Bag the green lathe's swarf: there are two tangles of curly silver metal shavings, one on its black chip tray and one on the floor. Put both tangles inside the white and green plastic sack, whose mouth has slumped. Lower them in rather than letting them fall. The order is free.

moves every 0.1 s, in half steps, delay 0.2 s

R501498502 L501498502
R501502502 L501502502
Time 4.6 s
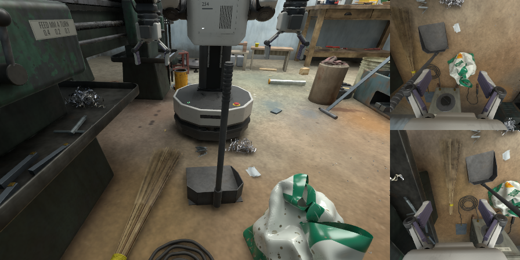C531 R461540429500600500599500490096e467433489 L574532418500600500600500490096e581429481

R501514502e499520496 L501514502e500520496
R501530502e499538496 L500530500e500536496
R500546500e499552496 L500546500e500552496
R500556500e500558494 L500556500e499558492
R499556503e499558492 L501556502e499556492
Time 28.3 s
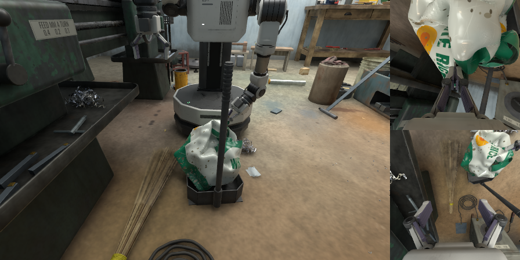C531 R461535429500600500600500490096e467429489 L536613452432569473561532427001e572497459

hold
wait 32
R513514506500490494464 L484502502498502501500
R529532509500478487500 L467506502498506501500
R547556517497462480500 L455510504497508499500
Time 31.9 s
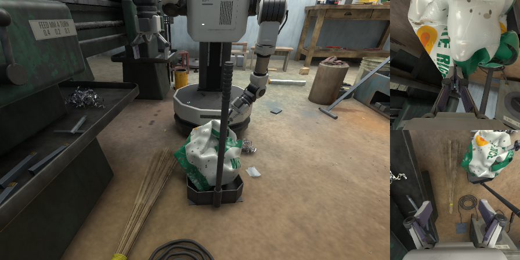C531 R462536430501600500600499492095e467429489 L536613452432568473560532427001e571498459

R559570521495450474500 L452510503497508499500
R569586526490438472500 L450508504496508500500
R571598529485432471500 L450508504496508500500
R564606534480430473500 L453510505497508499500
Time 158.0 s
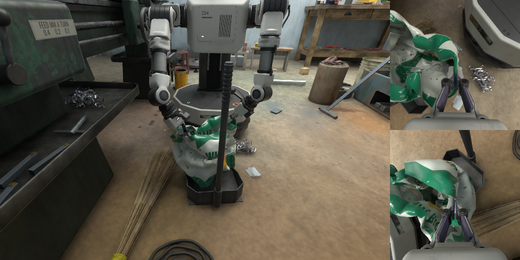C531 R493615420550586497440533427001e467504469 L544612460454579540564499576002e572494459

L501498502497504503500
L501498502
L501498502499502503500
L503498503497502503500
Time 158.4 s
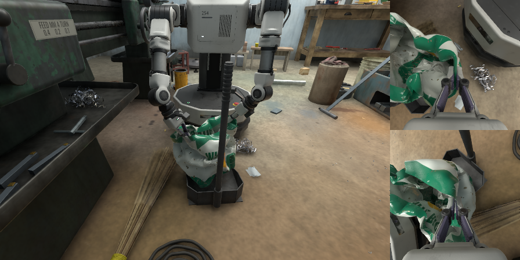C531 R493615420550586497440533427001e467504469 L544612460453579540566501575002e573493459

hold
L503498501496502501500
L500498500496502501500
L501498502496502501500
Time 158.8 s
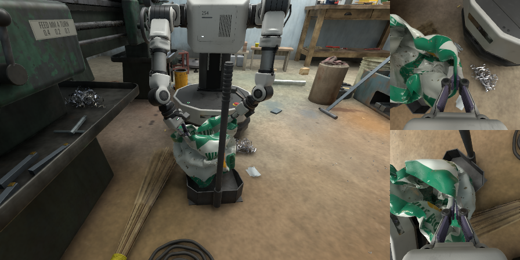C531 R493615420550586497440533427001e467504469 L544612460452579539567504574002e573493459

L501498502497502503500
L503496501497504503500
hold
L501498502497502503500
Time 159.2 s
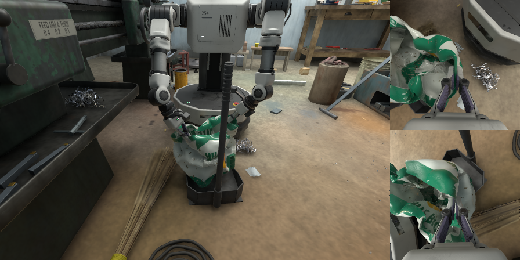C531 R493615420550586497440533427001e467504469 L545612460452579538568506573002e573493459

L501498502497502503500
L501498502497502503500
hold
L501498502
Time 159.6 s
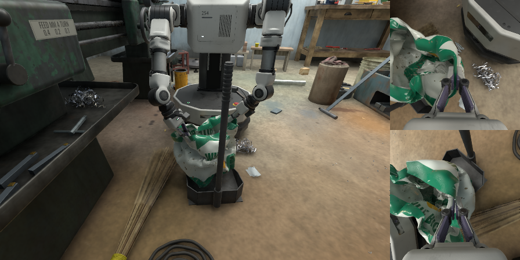C531 R493615420550586497440533427001e467504469 L545612460451579537569509572002e574493459

hold
hold
hold
hold
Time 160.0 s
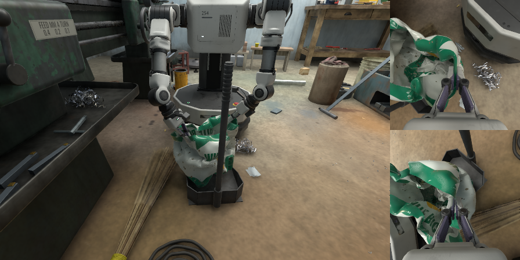C531 R493615420550586497440533427001e467504469 L545612460451579537569509572002e574492458

hold
hold
hold
hold
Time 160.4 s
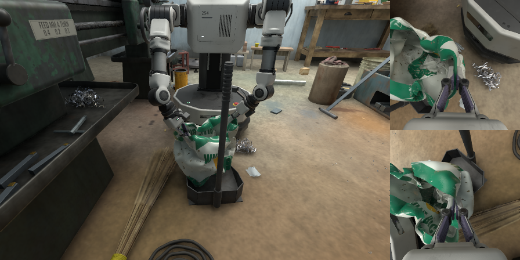C531 R493615420550586497440533427001e467504469 L545612460451579537569509572002e574492458

hold
hold
hold
hold
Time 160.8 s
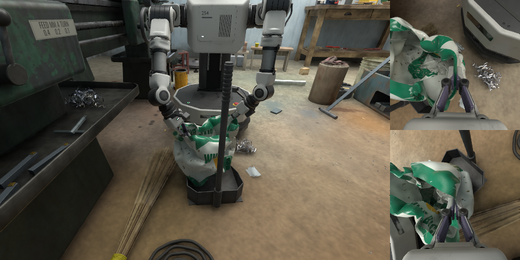C531 R493615420550586497440533427001e467504469 L545612460451579537569509572002e574492458

hold
hold
hold
hold
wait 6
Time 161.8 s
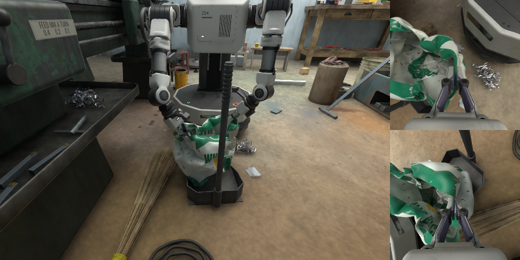C531 R493615420550586497440533427001e467504469 L545612460451579538569509572002e574492458

hold
hold
hold
R498498501
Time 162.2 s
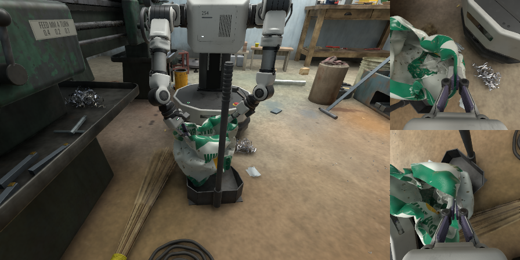C531 R493615420550586497440533427001e467504469 L545612460451579538569509572002e574492458

R495498498
R490498497
R488496496
R488496496
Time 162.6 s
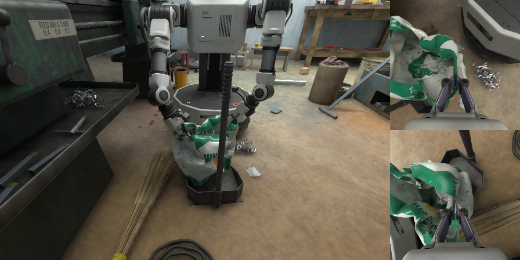C531 R493615419550586497440533427001e467505469 L545612460451579538569509572002e574492458

R490496495
R490498495
R490496495
R488496496
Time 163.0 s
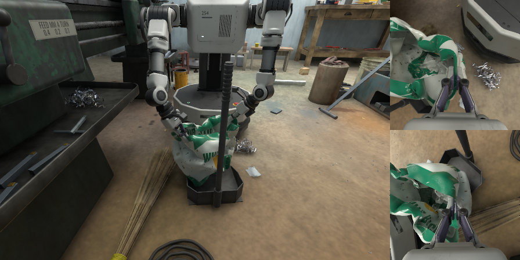C531 R491615418550586497440533427001e465505469 L545612460451579538569509572002e574492458

R488496496
R487498494
R489498493
R490498495
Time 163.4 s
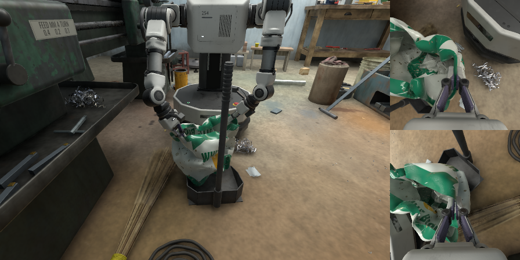C531 R488614417550586497440533427001e464506469 L545612460451579537569509572002e574492458

R490496495
R490496495
R489496493
R490498497
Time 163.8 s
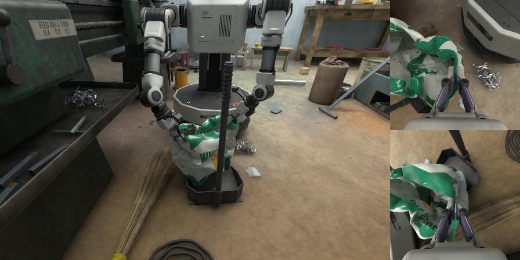C531 R486614416550586497440533427000e462507469 L545612460451579538569509572002e574492458

R493496498
hold
hold
hold
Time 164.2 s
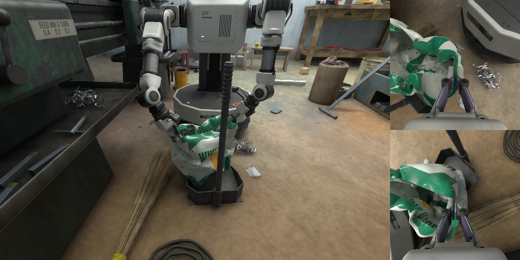C531 R485614415550586497440533427001e462508469 L545612460451579538569509572002e574492458

hold
hold
hold
hold
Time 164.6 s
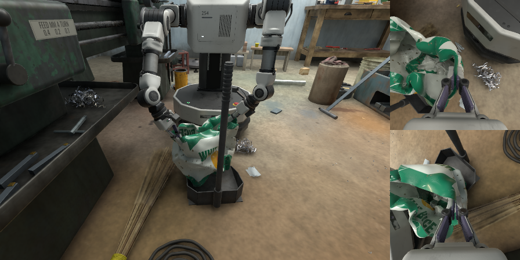C531 R485614415550586497440533427001e462508469 L545612460451579538569509572002e574492458

hold
hold
hold
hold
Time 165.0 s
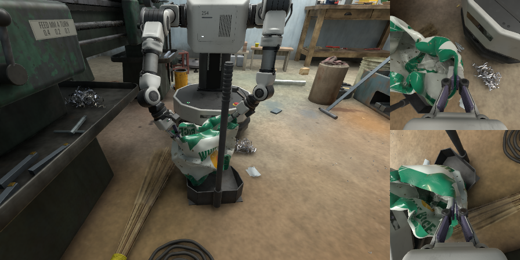C531 R485614415550586497440533427001e462508469 L545612460451579537569509572002e574492458

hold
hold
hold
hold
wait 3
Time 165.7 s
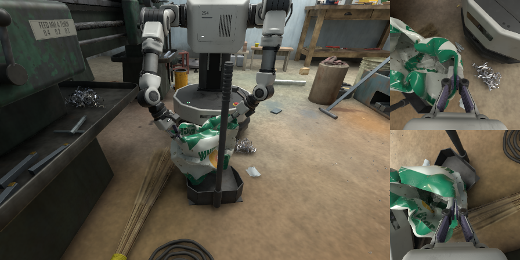C531 R485614415550586497440533427000e462508469 L545612460451579537569509572002e574492458

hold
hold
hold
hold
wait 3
